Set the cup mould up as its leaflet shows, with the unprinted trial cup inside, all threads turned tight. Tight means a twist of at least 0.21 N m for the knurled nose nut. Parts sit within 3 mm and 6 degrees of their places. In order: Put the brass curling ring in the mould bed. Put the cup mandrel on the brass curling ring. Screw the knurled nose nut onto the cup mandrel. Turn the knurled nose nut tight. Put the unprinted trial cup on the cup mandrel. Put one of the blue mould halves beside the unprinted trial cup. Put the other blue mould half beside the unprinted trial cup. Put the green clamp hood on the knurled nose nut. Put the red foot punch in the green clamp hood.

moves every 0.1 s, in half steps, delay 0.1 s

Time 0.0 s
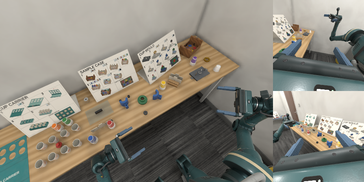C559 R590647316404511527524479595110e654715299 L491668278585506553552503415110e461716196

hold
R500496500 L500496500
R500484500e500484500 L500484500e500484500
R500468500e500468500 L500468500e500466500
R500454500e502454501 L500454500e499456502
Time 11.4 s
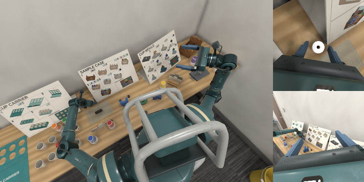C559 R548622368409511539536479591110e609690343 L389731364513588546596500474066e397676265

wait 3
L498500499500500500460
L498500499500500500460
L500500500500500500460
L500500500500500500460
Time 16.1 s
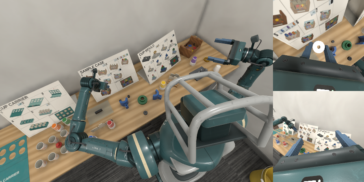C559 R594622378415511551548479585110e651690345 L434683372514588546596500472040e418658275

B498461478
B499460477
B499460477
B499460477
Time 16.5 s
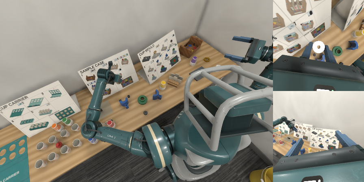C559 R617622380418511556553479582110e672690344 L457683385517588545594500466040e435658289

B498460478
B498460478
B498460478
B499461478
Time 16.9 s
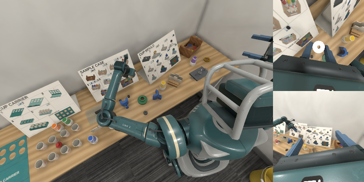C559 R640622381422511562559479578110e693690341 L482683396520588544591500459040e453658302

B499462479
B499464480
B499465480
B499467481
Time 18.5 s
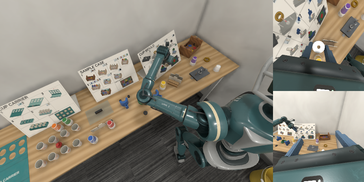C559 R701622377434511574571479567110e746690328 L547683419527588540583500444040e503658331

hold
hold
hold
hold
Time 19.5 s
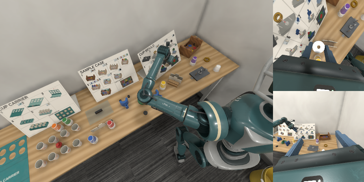C559 R702622378434511574572482567110e746690328 L548683419527588540583500444040e503658331

R497512542485498514500e486506520
R494514553481500516500e488502521
R491518560478500516500e487500525
R487526569474500519500e483504527
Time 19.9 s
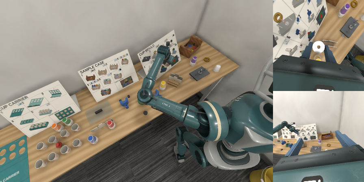C559 R701624387432512572572496569110e744690332 L548683419527588540583500444040e503658331

R481532578472500519500e481502530
R473540582470500518500e477504533
R464548588468500517500e474504536
R455556591465502514500e473500537
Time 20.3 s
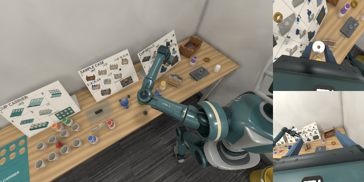C559 R697631402429517568570520568110e740691338 L548683419527588540583500444040e503658331

R446566592462504512500e472498536
R438574591461506509500
R428584586460506504500
R423590580461506499500e466492540
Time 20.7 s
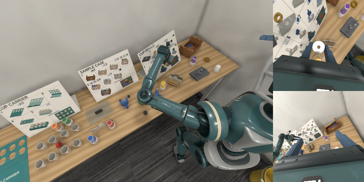C559 R685644422428529563569544558110e734690346 L548683419527588540583500444040e503658331

R421596576465508494500e466488540
R421602569465510490500e468486538
R424606558468512487500e466484537
R429606550471514482500e464482536
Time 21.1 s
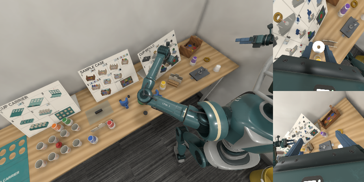C559 R668664438432548556573555541110e726688355 L548683419527588540583500444040e503658331

R439604545475514477500e464478536
R448602539480514473500e464478533
R460598535484514471500e466476530
R471590531489516470500e469476527
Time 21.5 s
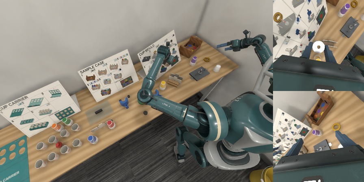C559 R656683447444565551582551525110e719684363 L548683419527588540583500444040e503658331

R485582528492516470500e470476525
R494572525497514470500e472476522
R504560525498514472500e474478519
R510550524503512472500e477476518
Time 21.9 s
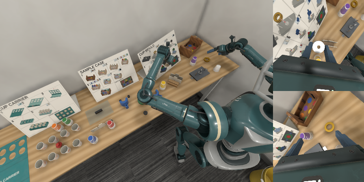C559 R650702454466579550594533512110e712678368 L548683419527588540583500444040e503658331

R513540524504510474500e481478513
R516528522505510476500e479482512
R519522518505508479500e483486510
R516516516504506484500e487486508
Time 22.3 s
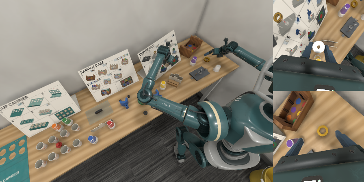C559 R653713459488583554599512504110e707674372 L548683419527588540583500444040e503658331

R515512513505506486500e491488506
R512506511504504491500
R507504507503502495500
R503500502502502497500
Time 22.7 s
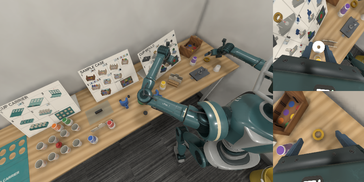C559 R656716462499582557600501500110e705672373 L548683419527588540583500444040e503658331

hold
hold
hold
R500524507500498500468
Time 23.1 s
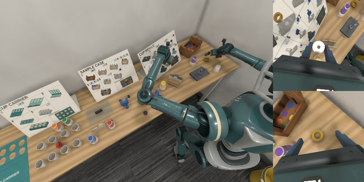C559 R656716463501581558600500499110e705672373 L548683419527588540583500444040e503658331

R501546513
R501554513
R500544510
R501526506
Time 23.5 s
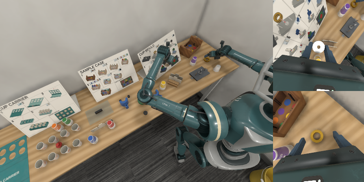C559 R656724465500581558600500500090e702674373 L548683419527588540583500444040e503658331

R500510503
hold
hold
hold
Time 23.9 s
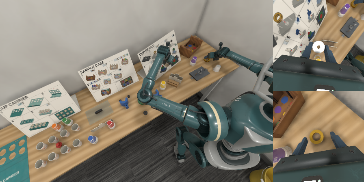C559 R656727466500581558600500500078e700676373 L548683419527588540583500444040e503658331

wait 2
R494506501
R488512503
R485514504
R489510505
R493506503
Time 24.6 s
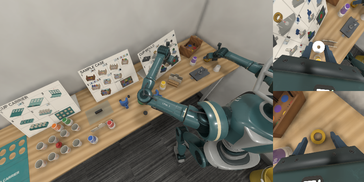C559 R654729466500581558600500500078e698676373 L548683419527588540583500444040e503658331

hold
hold
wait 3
R500512503
R501522506
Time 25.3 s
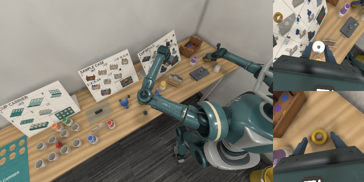C559 R653730467500581558600500500078e696676373 L548683419527588540583500444040e503658331

R500526507
R501520506
R500514503
hold
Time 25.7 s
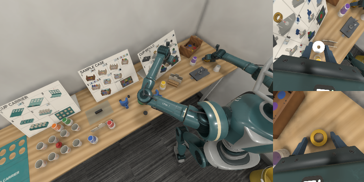C559 R653734468500581558600500500078e694678373 L548683419527588540583500444040e503658331

hold
R500500500500500500460
R500500500500500500460
R500500500500500500460
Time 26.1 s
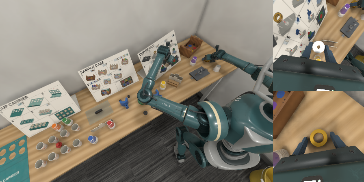C559 R653735468500581558600500500072e693678373 L548683419527588540583500444040e503658331

R500500500500500500460
R500500500500500500460
R500500500500500500490
R500500500500500500490
R500500500500500500490
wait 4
R500478500
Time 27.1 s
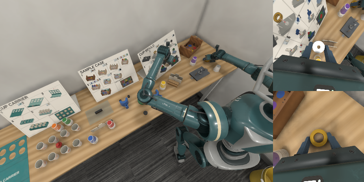C559 R653735468500581558600500500057e693678373 L548683419527588540583500444040e503658331

R498456499
R495436494500504500500
R487432483500508500500
R471442462500514500500
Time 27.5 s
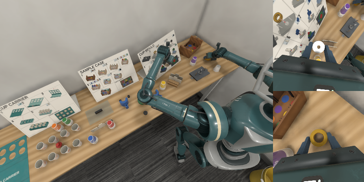C559 R653727467501581558600500499057e696675374 L548683419527588540583500444040e503658331

R457456440500522500500
R448468425500528500500
R442472419500530500500
R441474418500530500500
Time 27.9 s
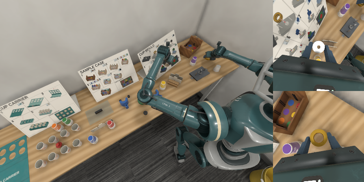C559 R645717456509581558599500484057e697673374 L548683419527588540583500444040e503658331

R441474418500530500500
R441474418500530500500e456476510
R442476419500530500500e453456513
R448486428500526500500e452452512
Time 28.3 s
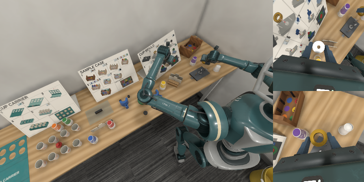C559 R633712438521581554593500464057e689671376 L548683419527588540583500444040e503658331

R459504441498522499500e455476505
R476522465e471500499
R490530486500504500500
R500522497
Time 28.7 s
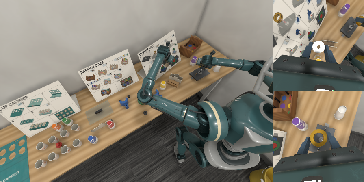C559 R625712426529581550587500450057e681666377 L548683419527588540583500444040e503658331

R500508500
hold
hold
hold
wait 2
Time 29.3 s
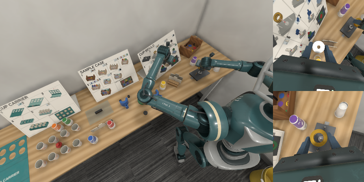C559 R625715426529581550586500450057e681667377 L548683419527588540583500444040e503658331

R505514496
R507532493
R506544495
R503546500
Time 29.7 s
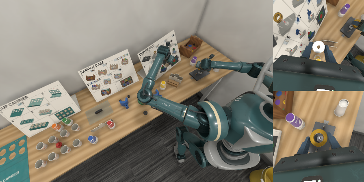C559 R626720425529581550586500450057e682669376 L548683419527588540583500444040e503658331

R500544500
R501540498
R498528499
R500518500
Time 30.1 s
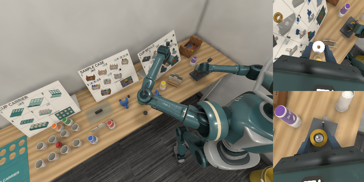C559 R626729425529581550586500450057e681674375 L548683419527588540583500444040e503658331

R500512500
R500512500
R500508500
hold
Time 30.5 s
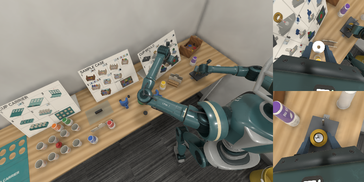C559 R626731425529581550586500450057e681675375 L548683419527588540583500444040e503658331

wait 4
R500504500499500502513
hold
hold
hold
